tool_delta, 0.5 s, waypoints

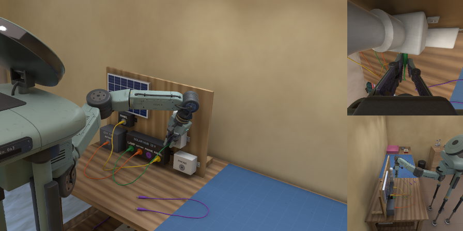R 24 639 1333, -29 91 30, 78 41 -48, 11. Base. Camera 809, 2 36 93, 100 -6 0

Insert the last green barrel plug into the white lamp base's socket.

R518501501500500500489 B500500500
